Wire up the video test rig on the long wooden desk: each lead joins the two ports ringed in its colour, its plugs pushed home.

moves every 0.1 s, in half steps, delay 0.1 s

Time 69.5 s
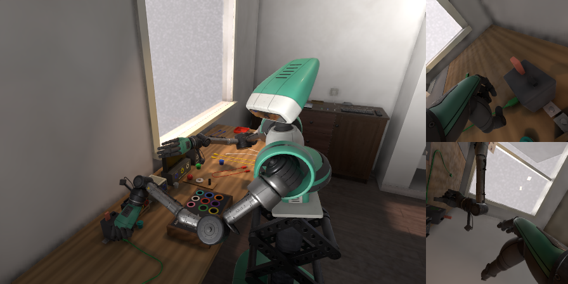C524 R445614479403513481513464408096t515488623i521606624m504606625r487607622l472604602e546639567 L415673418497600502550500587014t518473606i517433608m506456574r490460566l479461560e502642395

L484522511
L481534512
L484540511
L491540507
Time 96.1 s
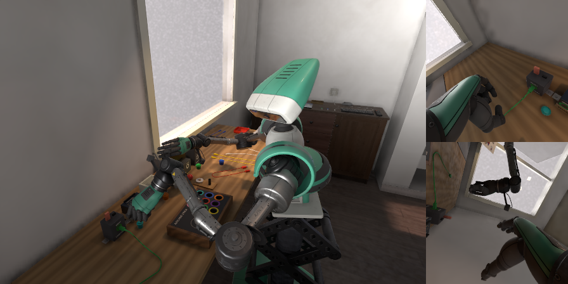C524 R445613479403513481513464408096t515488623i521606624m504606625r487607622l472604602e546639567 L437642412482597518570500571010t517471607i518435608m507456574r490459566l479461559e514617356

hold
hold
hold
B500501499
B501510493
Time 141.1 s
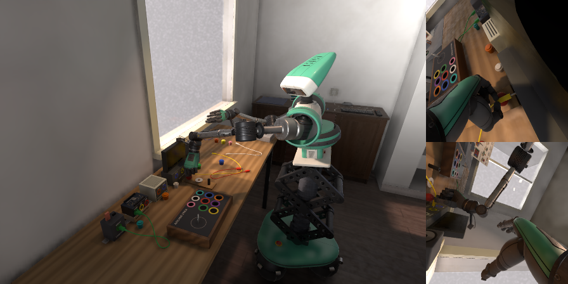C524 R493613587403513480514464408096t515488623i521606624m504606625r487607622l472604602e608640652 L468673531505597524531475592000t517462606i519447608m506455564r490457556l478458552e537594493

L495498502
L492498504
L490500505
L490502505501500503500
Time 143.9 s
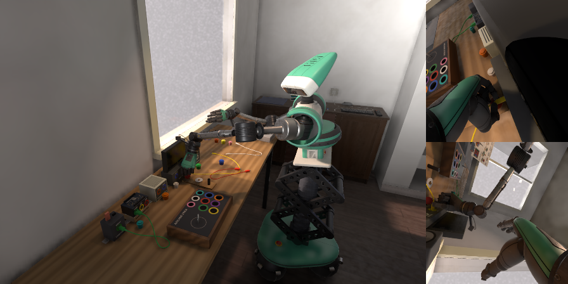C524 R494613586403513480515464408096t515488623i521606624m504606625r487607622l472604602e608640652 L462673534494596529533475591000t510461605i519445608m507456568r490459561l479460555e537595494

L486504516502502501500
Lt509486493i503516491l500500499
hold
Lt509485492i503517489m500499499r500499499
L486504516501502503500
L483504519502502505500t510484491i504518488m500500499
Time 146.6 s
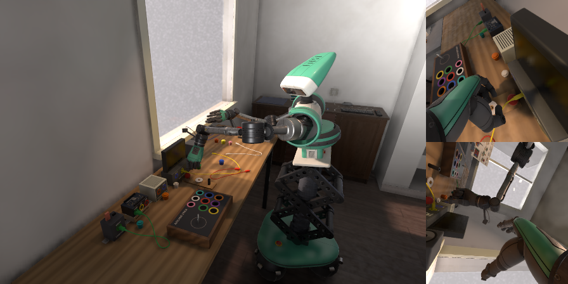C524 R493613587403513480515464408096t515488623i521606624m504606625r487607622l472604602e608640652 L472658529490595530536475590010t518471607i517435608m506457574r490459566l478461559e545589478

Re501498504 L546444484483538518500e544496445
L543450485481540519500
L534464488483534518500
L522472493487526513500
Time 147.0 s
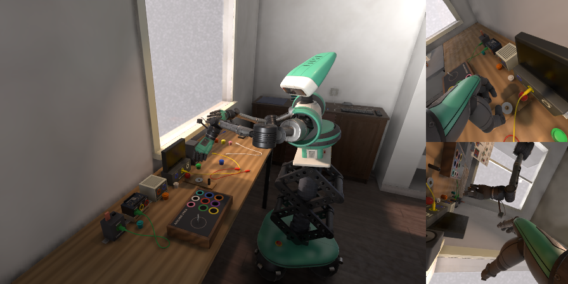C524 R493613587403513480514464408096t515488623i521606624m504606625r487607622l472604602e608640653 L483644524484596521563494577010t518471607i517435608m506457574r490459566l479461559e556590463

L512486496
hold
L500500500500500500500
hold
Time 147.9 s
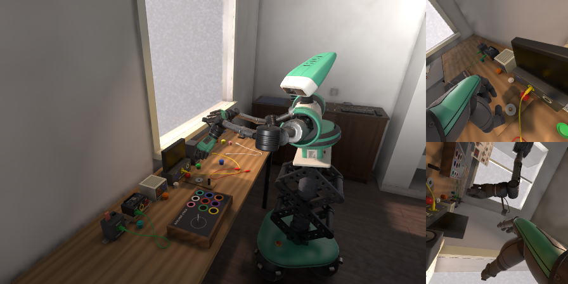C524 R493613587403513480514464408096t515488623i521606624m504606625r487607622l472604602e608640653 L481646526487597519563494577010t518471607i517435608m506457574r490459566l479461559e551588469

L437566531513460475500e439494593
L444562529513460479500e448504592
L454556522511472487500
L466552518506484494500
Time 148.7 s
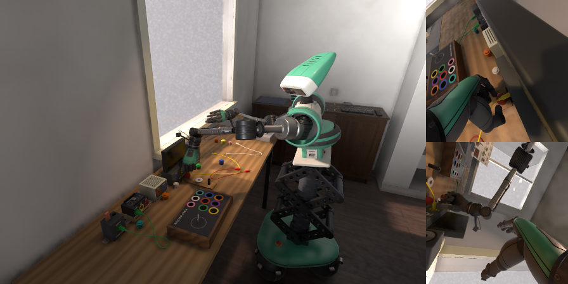C524 R493613587403513480514464408096t515488623i521606624m504606625r487607622l472604602e608640653 L465669535498596528532474591010t518471607i517435608m506457574r490459566l479461559e537593493

L502506501
hold
hold
L499500497489502507500t500498500i500503500
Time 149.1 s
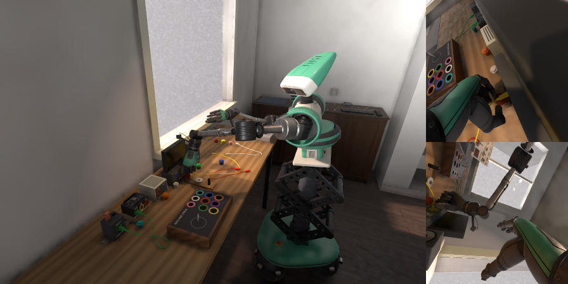C524 R493613587403513480514464408096t515488623i521606624m504606625r487607622l472604602e608640653 L465671535498596528532474591010t518471607i517435608m506457574r490459566l479461559e537593493

L499500497477504513500t500498499i500503499
L501500498469506517500t501490496i502509496m500500498r500500498l500500498
L501500496466508520500t500498500i500501500m500499500r500501500l500501500
L502502494465508522500t500495498i501506498m500500499r500500499l500500499e494512519
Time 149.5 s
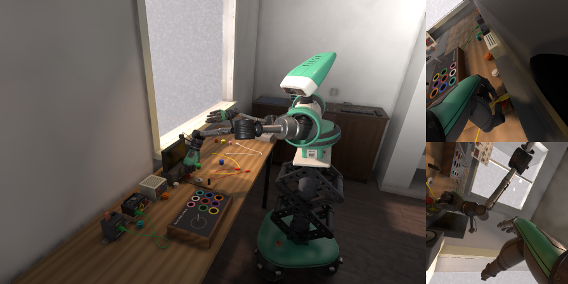C524 R493613587403513480514464408096t515488623i521606624m504606625r487607622l472604602e608640653 L464671534491599514536490593004t518467605i518439607m506457574r490459566l479461559e536592496

L501504496466506520500t499503502i499500502m500500501r500500501l500500501e494524519
L501508498477504513500t500499501i500501501
L500508500487502506500t501497499i501504499m500500499r500500499l501500500
L501506498t500500501i500500501m500500501r500500501l500500501
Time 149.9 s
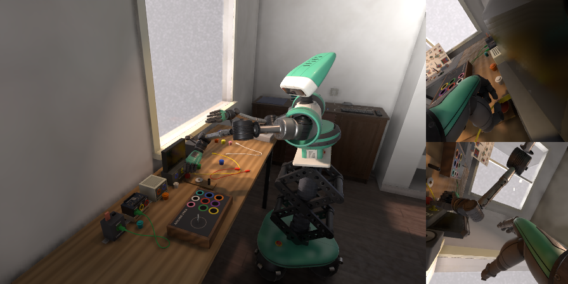C524 R493613587403513480514464408096t515488623i521606624m504606625r487607622l472604602e607640653 L464672532477597491540518590001t518465606i518442607m506457574r490460566l478461559e535596501

L503504499497500501500t500498499i500503499m500500501r500500499l501500500
L503504499t499501501i499498501r500500501l500500501
R500500500 L500504500
L498504499
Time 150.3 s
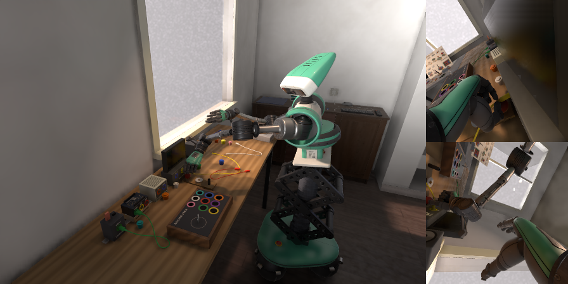C524 R493613587403513480514464408096t515488623i521606624m504606625r487607622l472604602e607640653 L464673532476597489540520590000t518463606i519443607m506457574r490460566l479461560e535596501

L500506500
hold
Lt500501501
hold
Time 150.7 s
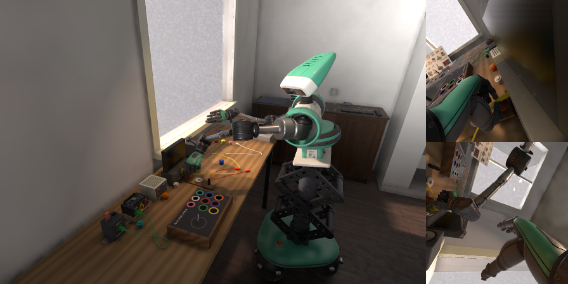C524 R493613587403513480514464408096t515488623i521606624m504606625r487607622l472604602e608640653 L464674532476596489540520590000t517464606i518442607m506457574r490460566l479461560e535597501

Lt500501502
hold
Li500500501
Lt501500500
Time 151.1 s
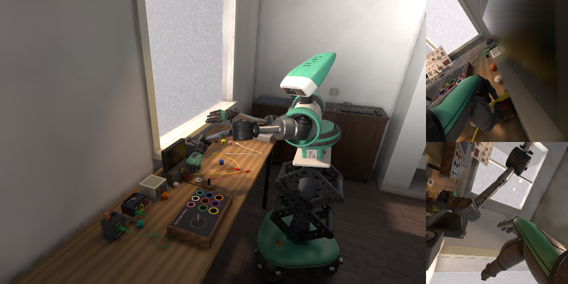C524 R493613587403513480514464408096t515488623i521606624m504606625r487607622l472604602e607640653 L464674532476597489540520590000t517465607i518442607m506457574r490460566l479461560e535597501

hold
Lt501499500i500499501
Lt500499499
hold
Li499499501
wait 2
L503502499
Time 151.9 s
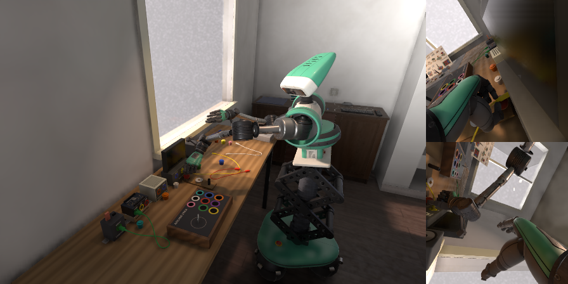C524 R493613587403513480514464408096t515488623i521606624m504606625r487607622l472604602e607640653 L464674532476596489540520590000t518464607i518442608m506457574r490460566l479461560e535597501

L505502498
L508502494
L511504493
L513504494
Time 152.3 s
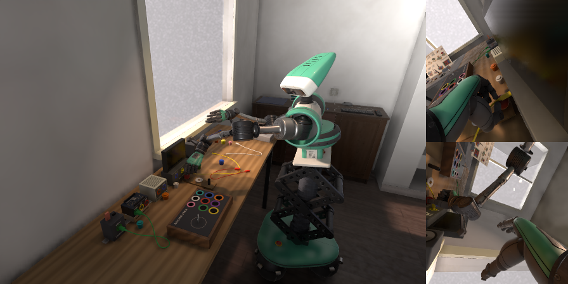C524 R493613587403513480514464408096t515488623i521606624m504606625r487607622l472604602e607640653 L465674531476596489540520590000t518464606i518442607m506457574r490460566l479461560e535596500

L513504494i499499502
L513504494
L510504495
L506502496t499500500
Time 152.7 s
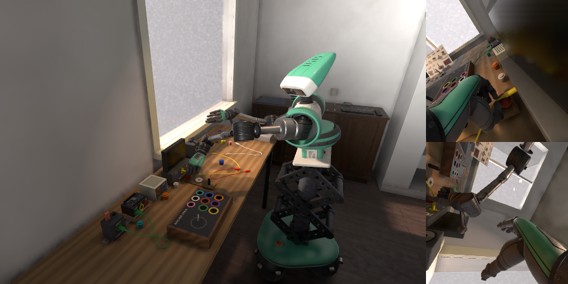C524 R493613587403513480514464408096t515488623i521606624m504606625r487607622l472604602e607640653 L468674530476596489540520590000t518464606i518442609m506457574r490460566l479461560e536596498

hold
Li500500499
hold
hold
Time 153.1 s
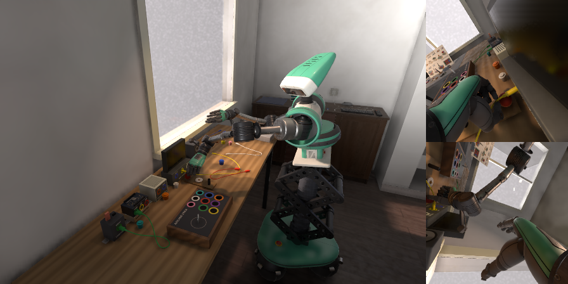C524 R493613587403513480514464408096t515488623i521606624m504606625r487607622l472604602e607640653 L468674530476597489540520590000t517464606i518442609m506457574r490460566l479461560e536596498

L502500501
L502498501
L500492500
L496488499
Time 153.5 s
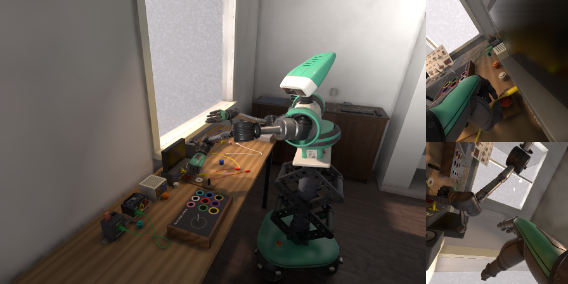C524 R493613587403513480514464408096t515488623i521606624m504606625r487607622l472604602e607640653 L468674530476597489540520590000t517464606i518442608m506457574r490460566l479461560e536596497

L490488503
L485492507
L482496511t501500500
L482500509
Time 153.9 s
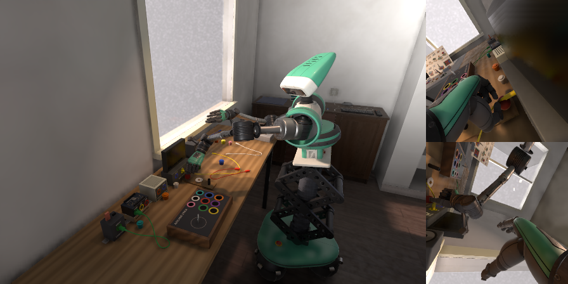C524 R493613587403513480514464408096t515488623i521606624m504606625r487607622l472604602e607640653 L465672531476597489540520590000t517464606i518442608m506457574r490460566l479461560e535596499

L487506506
L496508501
L503506497
L508506496
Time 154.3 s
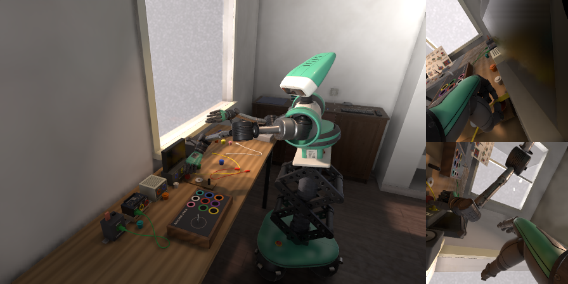C524 R493613587403513480514464408096t515488623i521606624m504606625r487607622l472604602e607640653 L464673532476597489540520590000t518464606i518442608m506457574r490460566l479461560e535597501

L510506495
L513506494
L515504493
L515504493i500500501
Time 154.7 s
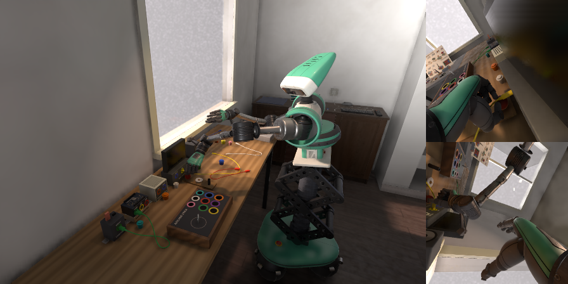C524 R493613587403513480514464408096t515488623i521606624m504606625r487607622l472604602e607640653 L466674531476596489540520590000t518464606i518442607m506457574r490460566l479461560e535597499

L513504494
L508504494
hold
L503502499i499499502
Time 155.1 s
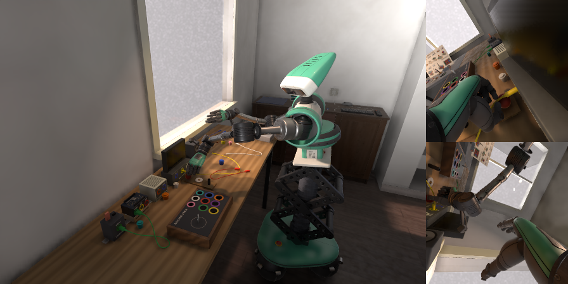C524 R493613587403513480514464408096t515488623i521606624m504606625r487607622l472604602e607640653 L468674530476596489540520590000t518464607i519443607m506457574r490460566l479461560e536597497

Lt499500500
Li499498502
hold
L501504498
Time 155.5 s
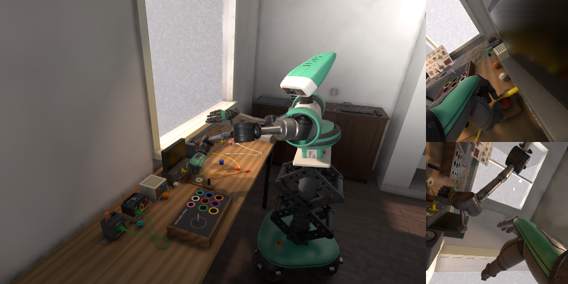C524 R493613587403513480514464408096t515488623i521606624m504606625r487607622l472604602e607640653 L468674530476596489540520590000t517464607i518442608m506457574r490460566l479461560e536597497

L505504498
L508502496
L510502497t500499499
L510496495t500505500i499494500
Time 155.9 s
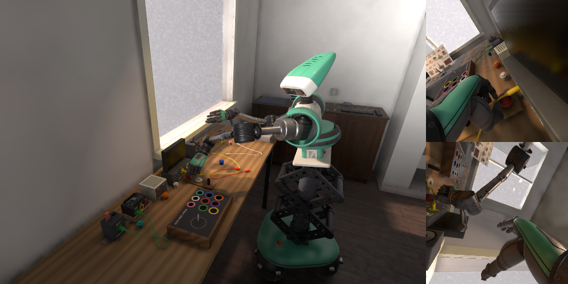C524 R493613587403513480514464408096t515488623i521606624m504606625r487607622l472604602e607640653 L469674529476597489540520590000t517464607i518441609m506457574r490460566l479461560e536597496

L510490495t500506500i500495499
L510482495t500506500i500497499
L508476496t500504499
L505472498t500501500
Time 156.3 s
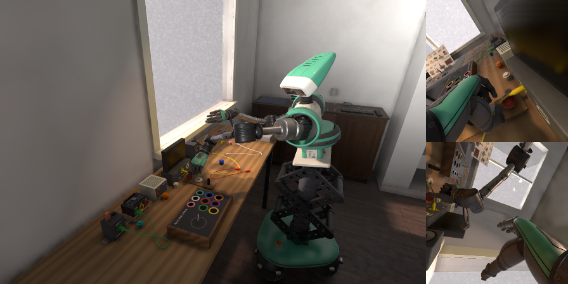C524 R493613587403513480515464408096t515488623i521606624m504606625r487607622l472604602e607640653 L471671528476597489540520590009t517471606i518437608m506457574r490460566l479461560e537595493

L504474499t500499501
L503482499t500498501
hold
L500498500
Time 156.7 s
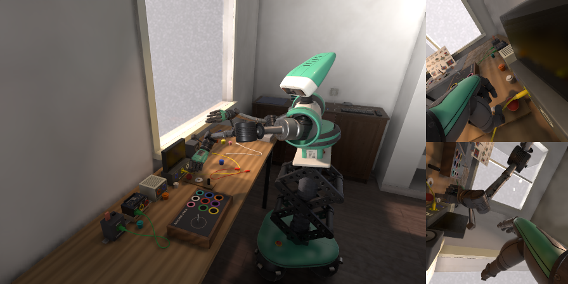C524 R493613587403513480514464408096t515488623i521606624m504606625r487607622l472604602e607640653 L472667528476597489540520590008t518470607i518437608m506457574r490460566l479461560e537594492

hold
hold
R510498514 L510484501501500498500
R523496531501500496500 L522462503504498495500
R542496557504498493500 L539434505506494489500
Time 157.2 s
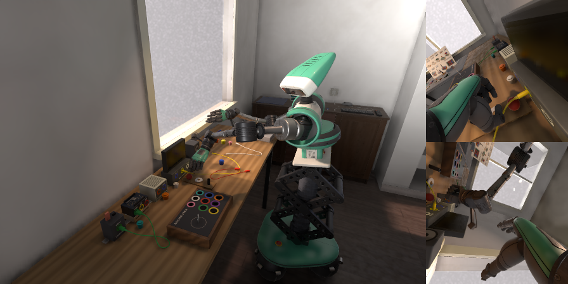C524 R494613589403513480514464408096t515488623i521606624m504606625r487607622l472604602e608640654 L473665528477597490540519590007t518469607i518437608m506457574r490460566l479461560e538594491

R558494577505498491500e555484563 L551416511506494483500e514466477
R567494588504498489500 L557416526506494481500e510464489
R570492593504500489500 L559428545508496484500e503472505
R570494593503502492500 L558454572507498485500e492480531
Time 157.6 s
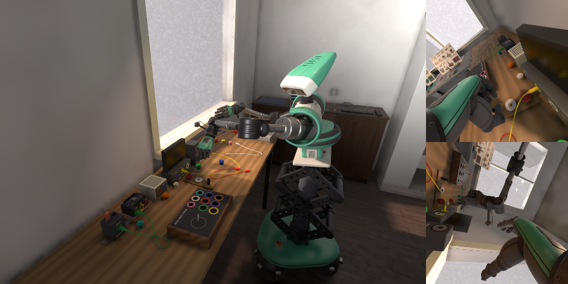C524 R507612605404521479513467407096t515488623i521606624m504606625r487607622l472604602e620638666 L485649533488599495538509592007t518469607i518437608m506457574r490460566l479461560e540587487

R570496593502502494500 L556476595507500485500e482478559
R570496593501504496500 L554488607506498487500e482476576
R570498593499506497500 L554492609506498489500e481494580
R572488594499506502500 L555486612505498491500e486496584
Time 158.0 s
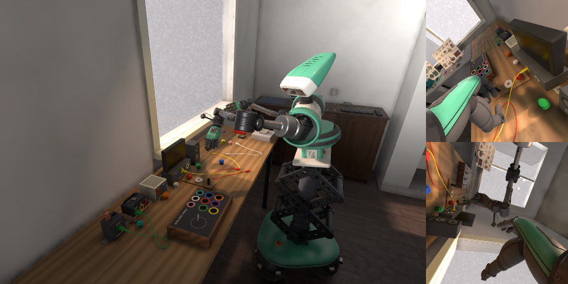C524 R524611629404524483508467406096t515488623i521606624m504606625r487607622l472604602e642635677 L498643557498600500537500593007t518469607i518437608m506457574r490460566l479461560e537582502

R570500592499506502500 L556498608503496492500e489504595
R570490593497506508500 L542500612503492497500e496502604
R570498592495506509500 L532520610501490498500e502516613
R567498588496506511500 L520534610499486502500e511528618
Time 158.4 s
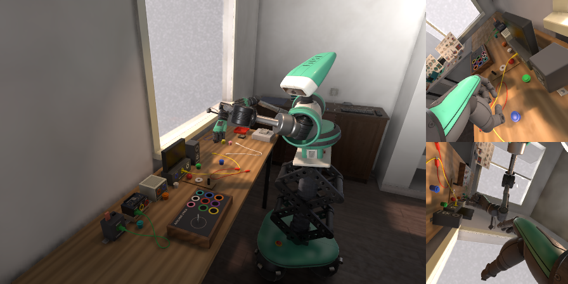C524 R538611646403521487506466406096t515488623i521606624m504606625r487607622l472604602e657635679 L507644578501600502533498594007t518469607i518437608m506457574r490460566l479461560e535583518

R561498582496506511500 L508544608500484506500e521538617
R546498564497506509500e539520477 L504556594501486509500e529542607
R530498542498504506500 L505562578502490507500
R514500520499502504500 L509568554
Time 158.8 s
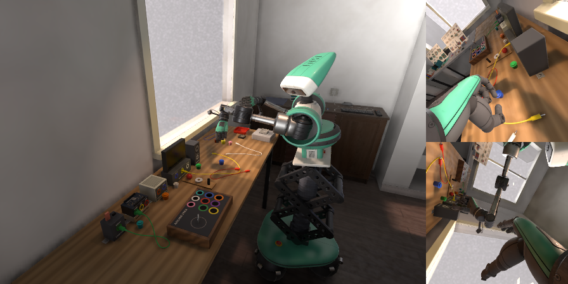C524 R550610663401513490504464407096t515488623i521606624m504606625r487607622l472604602e671638674 L510656602498600501522500598007t518469607i518437608m506457574r490460566l479461560e542593548

R504500506 L509570535
L506554519
L504534512
L504516506
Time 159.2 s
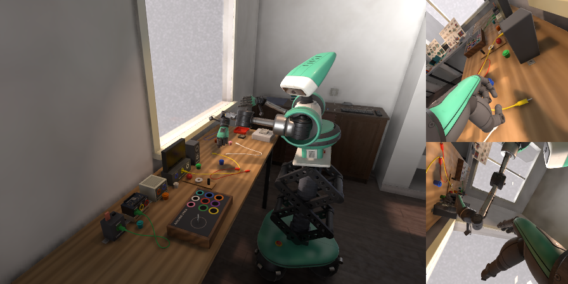C524 R550610663401512491504464407096t515488623i521606624m504606625r487607622l472604602e671639674 L511667607497600501522500598007t518469607i518437608m506457574r490460566l479461560e545600554

hold
hold
hold
L489516501e502520505
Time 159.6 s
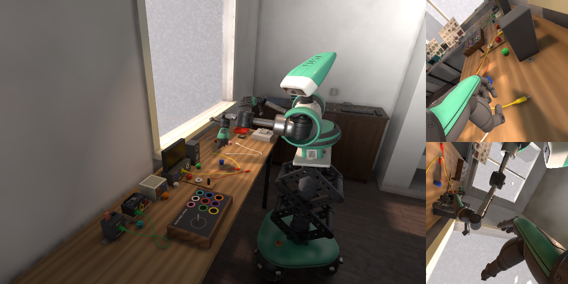C524 R550610663401512491504464407096t515488623i521606624m504606625r487607622l472604602e671639674 L512668608497600501522500598007t518469607i518437608m506457574r490460566l479461560e545601555

L480534504e511540512
L477550505e519550519
L475554504499502502500e524550523
L486552504e523546518
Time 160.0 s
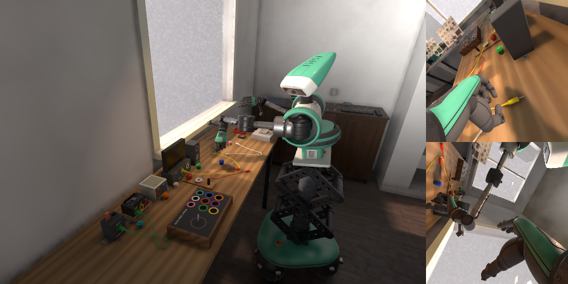C524 R550610663401512491504464407096t515488623i521606624m504606625r487607622l472604602e671639674 L508676608497600501522500598007t518469607i518437608m506457574r490460566l479461560e548608558

L496542501e518536510
R500498500 L500526500e511522506
L500514500e508512503
hold
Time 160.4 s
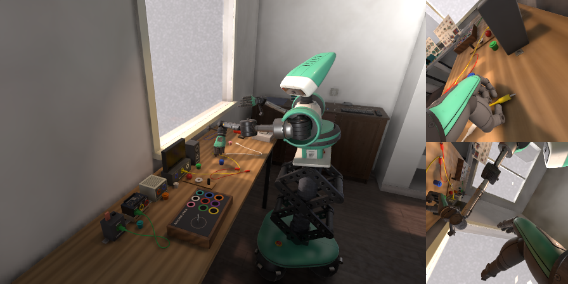C524 R550610663401512491504464407096t515488623i521606624m504606625r487607622l472604602e671639674 L506684609496600500523500597007t517469607i518437608m506457574r490460566l479461560e552616561

hold
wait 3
L502502501
Li499500501
L503500499t500499500i500502501
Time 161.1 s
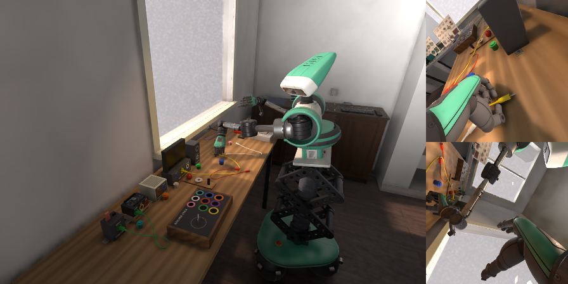C524 R550610663401512491504464407096t515488623i521606624m504606625r487607622l472604602e671639674 L506684609496600500523501597007t518469606i518437607m506457574r490460566l479461560e552616561

Lt500496500i500505500
L503502499
L502504501t500496500i501505500
L502506501i501505500
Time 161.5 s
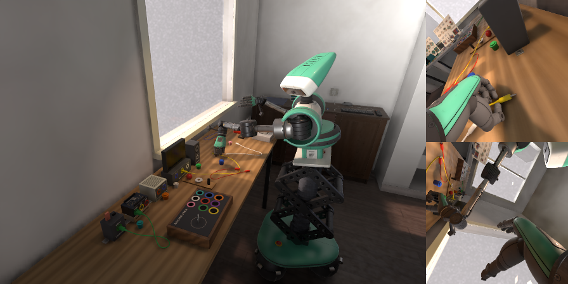C524 R550610663401512491504464407096t515488623i521606624m504606625r487607622l472604602e671639674 L506684608496600500523501597001t518465606i518441607m506457574r490460566l479461560e552616560

hold
Lt500498500i500504501
Li500504501
Lt500502500i499500500
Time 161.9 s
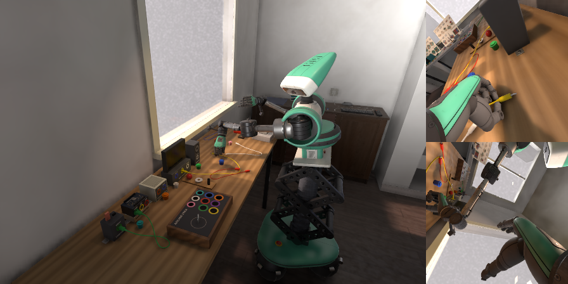C524 R550610663401512491504464407096t515488623i521606624m504606625r487607622l472604602e671639674 L507684608496600500522501597000t518463606i519445607m506457574r490460566l479461560e552616561

Lt500497498i500503498m500500499r500500499l500500499
L501504503t501493496i501507496m500500497r500500497l501500497
L501496503t501491496i502509496
L502486501m500500497r500500497l501500497
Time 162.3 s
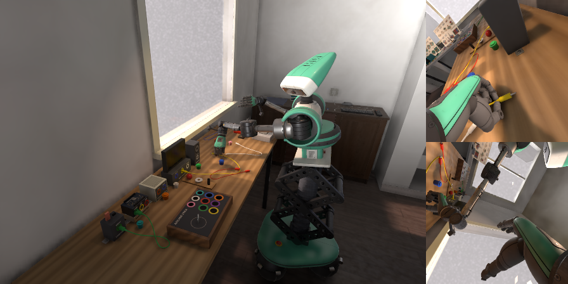C524 R550610663401512491504464407096t515488623i521606624m504606625r487607622l472604602e671639674 L507684608496600500523501597000t518462605i519447606m506457572r490460564l479461558e552616561

L501470496m500500497r500500497l501500497
L504456493503504497500t501492496i500508496m500500497r500500497
L512440483509512492500t501491496m500500497r500500497l500500498
L522424472513522487500m500500497r500500497l500500498
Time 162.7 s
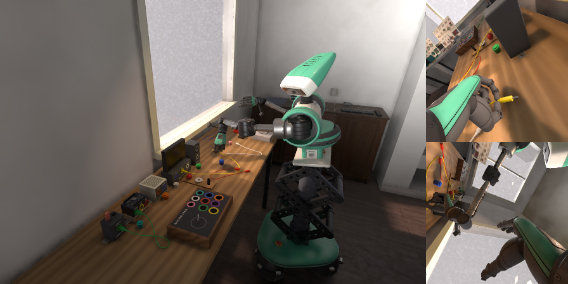C524 R550610664401512491504464407096t515488623i521606624m504606625r487607622l472604602e671639674 L508677608498600502525498597000t518462606i523448607m506457569r490460561l479461555e548613557

L531412458516532484500m500500497l500500498e441436393
L539404448519538481500m500500497r500499498l500499498e451406388
L540398444522538484500t501493497i497506497e469390386
L538396445523536489500t501496498i496503498m500499499r499498499l500499500e485406387
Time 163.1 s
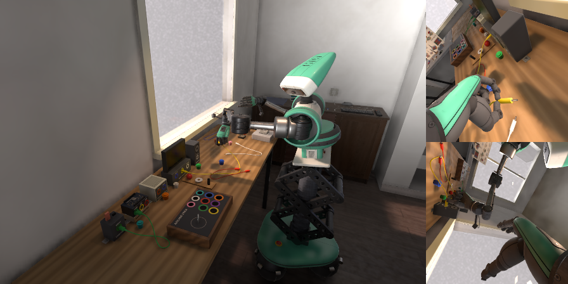C524 R550610663401512491504464407096t515488623i521606624m504606625r487607622l472604602e671639674 L516655598511598517550480584000t517462606i523448608m506456564r490459558l479460552e535594529

L535394446523534493500m500499501r499499501l500499501e498434389
L530390449524534498500m500500503r500499502l500500502e507454393
L527386450524532504500
L526388450523530508500
